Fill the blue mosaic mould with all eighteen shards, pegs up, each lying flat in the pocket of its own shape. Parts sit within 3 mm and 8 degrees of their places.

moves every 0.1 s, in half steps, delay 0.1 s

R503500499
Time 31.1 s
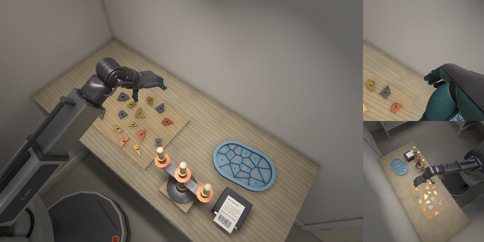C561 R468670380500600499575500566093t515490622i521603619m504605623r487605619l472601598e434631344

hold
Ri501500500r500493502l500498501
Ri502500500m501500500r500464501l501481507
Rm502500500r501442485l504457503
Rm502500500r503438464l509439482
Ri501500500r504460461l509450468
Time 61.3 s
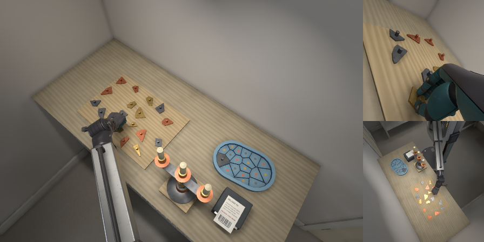C561 R422736375500600500512500599009t515536622i523560622m506559623r491532578l481532570e432682324

Rt500499500i500499500m501500500
R502500501m500501500
Rm500501499
Ri500497499
Ri500496499
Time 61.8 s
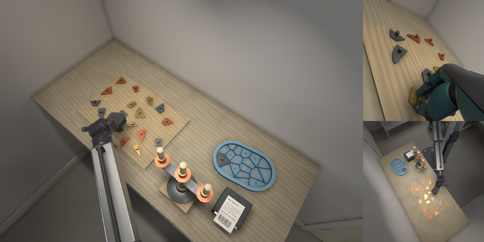C561 R422736375500600500512500599009t515535622i523559622m506559623r491532578l481532570e432682324

hold
Ri500502500
Rt500504499i500506501m500499500
Rt500505498i500505501r500499497l501500498
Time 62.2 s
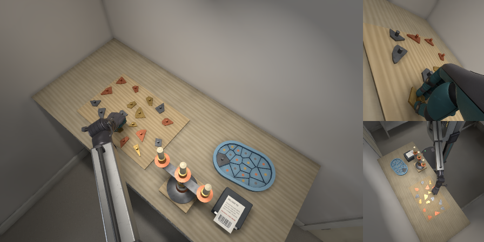C561 R422736375500600500512500599009t515534622i524557622m506559623r491532578l481532570e432682324

Rr500499496l501499497
Rm500498499l501499496
Rt500502500r500499496
Rr500499496l501500498
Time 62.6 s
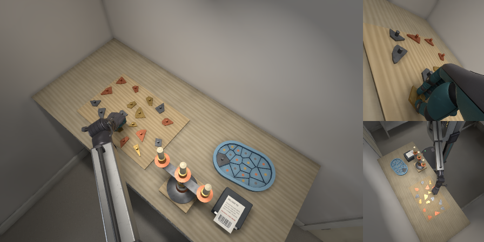C561 R422736375500600500512500599008t515537621i524562623m506559623r491531575l482531567e432682324

hold
R503490499
R503474499
R502450501
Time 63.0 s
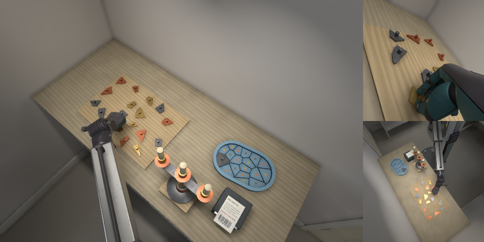C561 R422735375500600500512500599008t515537622i524562623m506559623r491530573l482531565e432681324

R504422501
R506400502
R505392504
R506390502
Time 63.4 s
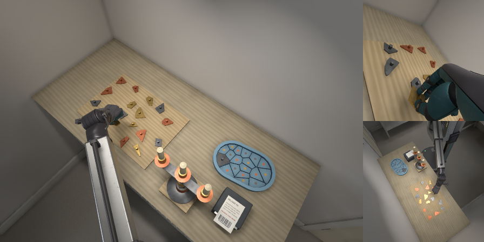C561 R422717375500600500512500599008t515537622i524562623m506559623r491530573l482531565e433668324

R508390501
R511390498499498502500
R513392494
R517392493500498500500
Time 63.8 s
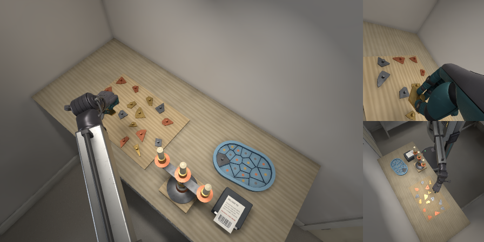C561 R423693375499600500511500599008t515537622i524562623m506559623r491530572l482531565e434647324

R525392494500496500500
R542400496500492500500
R561412500500488500500
R580434509500486500500
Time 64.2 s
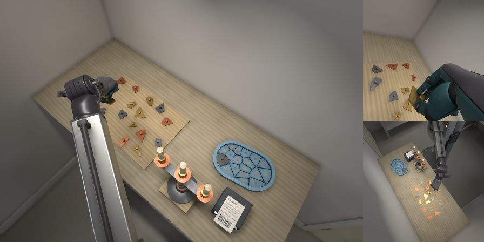C561 R430670374500600500507500600008t515537622i524562623m506559623r491530572l482531565e440626323

R597458515500482500500
R607476516500480500500
R612488514500480500500
R611494509500480500500
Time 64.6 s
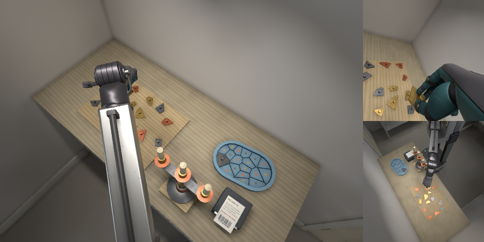C561 R451662378500600500493500600008t515537622i524562623m506559623r491530572l482531565e460617326

R612496506500480500500
R613498499500480500500
R612500495500480500500
R612500489500480500500
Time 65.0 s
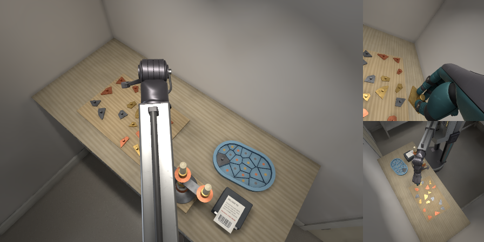C561 R475661379500600500477500597008t515537622i524562623m506559623r491530572l482531565e485617328

R610500484500480500500
R609498479500480500500
R609498473498480499500
R607500468498480499500
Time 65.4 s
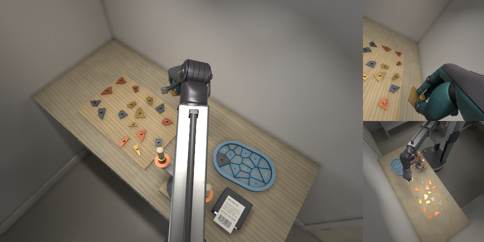C561 R499661375500600500462500592008t515537622i524562623m506559623r491530572l482531565e509617326

R606500463500480500500
R603500460500480500500
R603500456498480499500
R599504452498480499500
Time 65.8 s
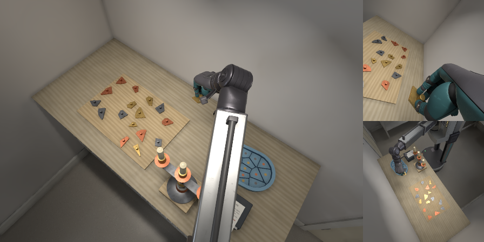C561 R519661368500600501449499586008t515537622i524562623m506559623r491530572l482531565e532617322

R598510450500480500500
R594522450499482502500
R589542453497482501500
R574564465498482499500
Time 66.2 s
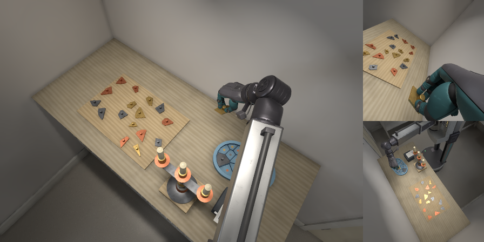C561 R543665356499600501436499577008t515537622i524562623m506559623r491530572l482531565e553620315

R554584479498486499500
R534600489498488499500
R520606497500490500500
R513608498501490498500
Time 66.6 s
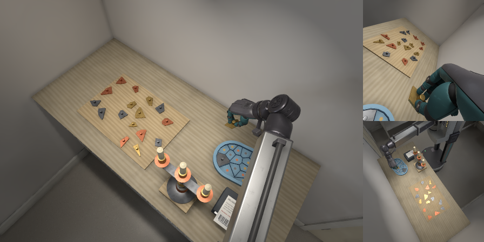C561 R553685352499600500427500569008t515537622i524562623m506559623r491530572l482531565e566635313

R508606494501490498500
R503606491500490500500
R500604487500488500500
R498596480500482500500
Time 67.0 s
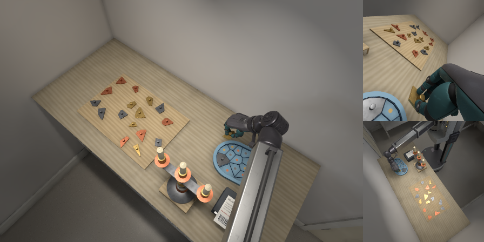C561 R554706351499600500423500564008t515537622i524562623m506559623r491530572l482531565e568656314

R497578473500476500500
R496560475500478500500
R499542485500486500500
R500526494
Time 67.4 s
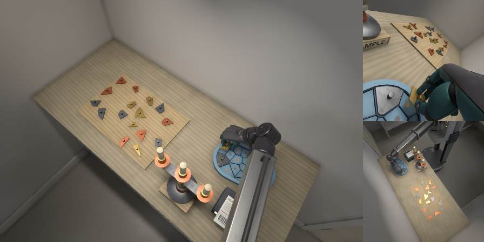C561 R553726346499600500413499550008t515537622i524562623m506559623r491530572l482531565e569672313

R501512498
hold
hold
hold
R502502501
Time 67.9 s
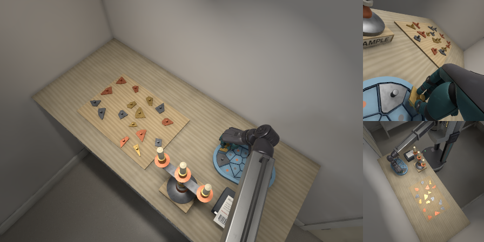C561 R553728346499600500413499549008t515537622i524562623m506559623r491530572l482531565e569675313

R502506501500498500500
R502510501500496500500
R502510501
R502510501
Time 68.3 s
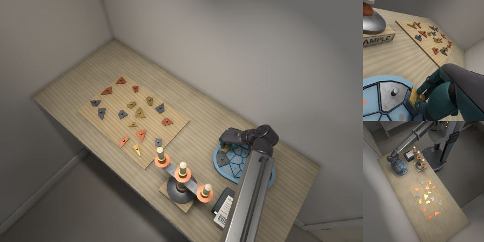C561 R553730346499600500412500548008t515537622i524562623m506559623r491530572l482531565e569677314

R502510501t499502499m500497499
R502510501
R503510499
R503510499
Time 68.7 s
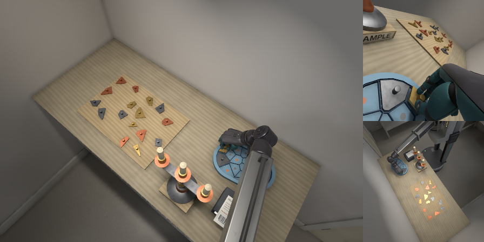C561 R553733347499600500412500547008t515537622i524562623m506559623r491530572l482531565e569679314

R503510499
R501510498
R501510498
hold
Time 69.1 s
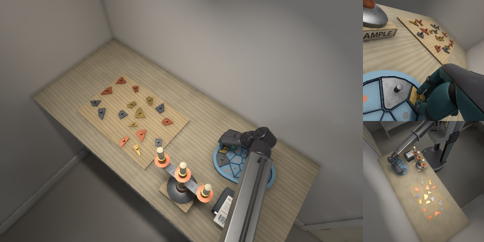C561 R553735346499600500412500547008t515537622i524562623m507559623r491530572l482531565e569681314

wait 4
R501502498
hold
hold
Rm500498499
Rt500501500m500499500r500500499
Rt500499500m500501500r500500499
Ri500501500r499500500
Ri500502500m500501500r499500500
Rt500498500m500501500r500500499
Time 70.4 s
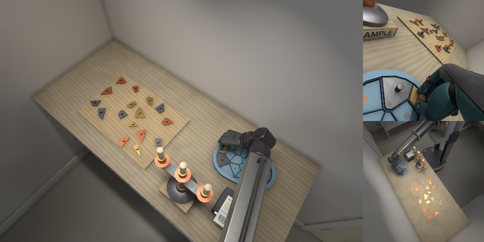C561 R553736346500600500412500547009t515536622i524562623m506559623r491530573l482531565e569682314

Rt500496500i500503500m500503500r501500500
Rt500495500m500504500
Rt500495500i500501500m500505500
Ri500499500
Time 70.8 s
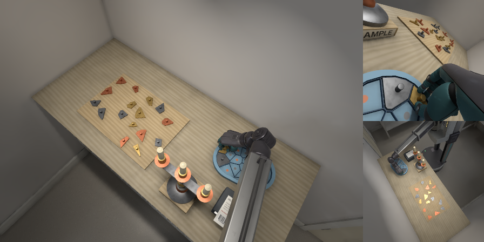C561 R553736346500600500412500547015t515533621i524565623m506561622r492530573l482531565e569682314

R502498501t500500501i500498500
R502486501t500501500i500498500m500504501
R502470501
R502446505501506498500t500499500r499500501l500500502
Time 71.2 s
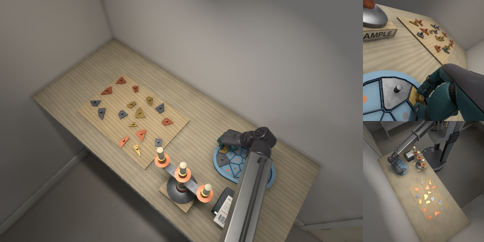C561 R553735346499600500412500547017t515531622i524563623m506564622r492530573l482531565e569681314

R504422512501512498500i500501500m500499500r499501503
R506412519500520500500m500499500l500500504
R508408524499524502500i500502500r500501503
R508404520500522500500l500501502
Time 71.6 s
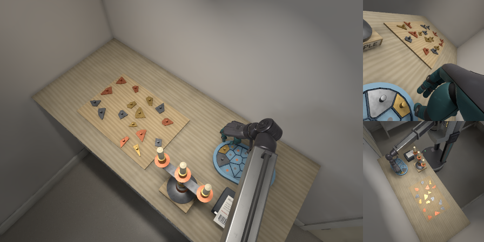C561 R554717350500600500418500557018t515531622i524564623m506565623r491531576l482531567e568667314

R504398512500516500500l500501502
R501394504500512500500l500501502
R497392501500510500500
R492392499500508500500
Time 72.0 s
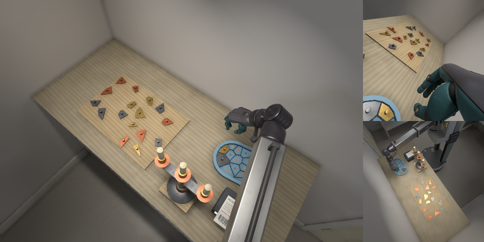C561 R554694353501600500426501567019t515531622i524565623m506565623r491531578l482532569e567648314

R486394497499508502500
R472400501501510503500
R453410507502510501500
R431430514500510500500
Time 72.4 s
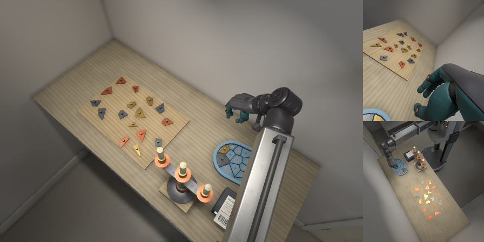C561 R549671353500600500430500572019t515531622i524565623m506565623r491531578l482532570e563628313

R414454521500510500500
R404472526500510500500
R400486526499510502500
R398494524501508503500
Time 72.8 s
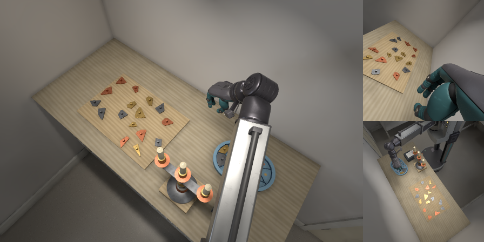C561 R529662358501600499436501577019t515531622i524565623m506565623r491531578l482532570e545618315

R400496520502508501500
R399498515502510501500
R396498512500510500500
R395498508500510500500
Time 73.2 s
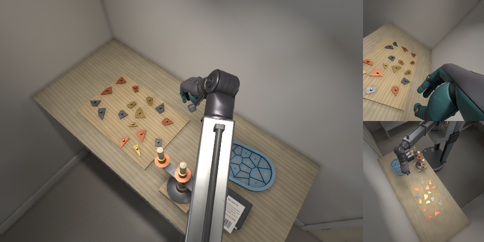C561 R505662362501600500442501582019t515531622i524565623m506565623r491531578l482532570e524617317

R394498505501510503500
R397500502501508503500
R397500498500508500500
R397500491500510500500
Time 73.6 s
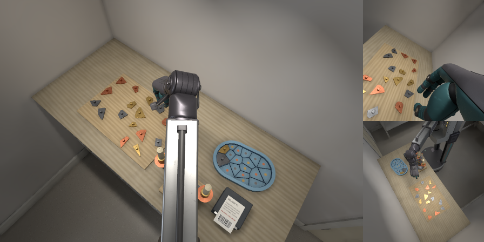C561 R481662363500600499448501585019t515531622i524565623m506565623r491531578l482532570e502617317

R398500488502510501500
R397502485502510501500
R398506483499510502500
R400520482499508502500
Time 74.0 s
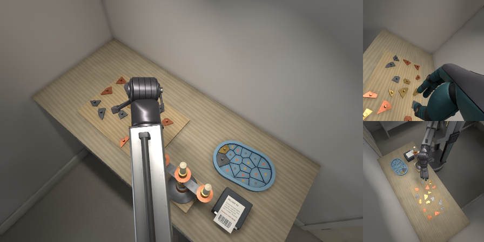C561 R461662360501600500454500589019t515531622i524565623m506565623r491531578l482532570e480618313

R407534482502508501500
R423556490502508501500
R439578498499506502500
R462592506499504502500
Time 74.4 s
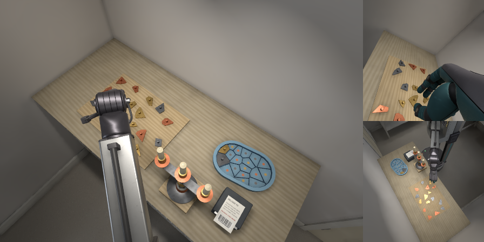C561 R438672357500600500461500592019t515531622i524565623m506565623r491531578l482532570e461625309

R478600509
R488604509
R494606506
R497604503500502500500
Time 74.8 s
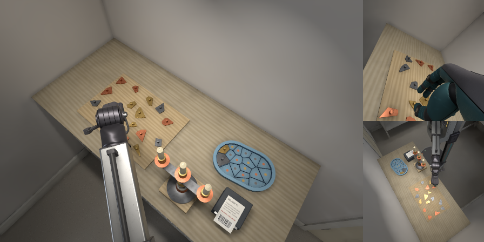C561 R433695358500600500462500593019t515531622i524565623m506565623r491531578l482532570e455644310

R497604501
R500600500
R501596498
R501572498
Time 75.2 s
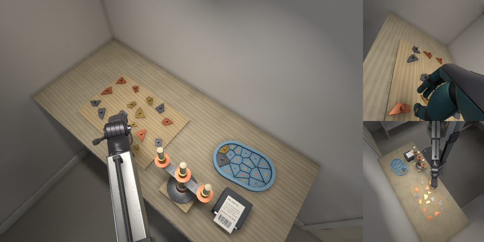C561 R432718358500600499463501593019t515531622i524565623m506565623r491531578l482532570e454664310

R503544499
R503522499
R503508499
hold
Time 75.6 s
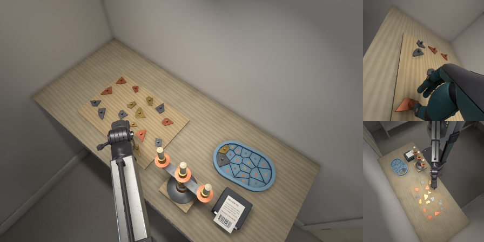C561 R432727358500600499463501593019t515531622i524565623m506565623r491531578l482532570e453674310

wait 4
R504498501
hold
hold
R503508499502500501500
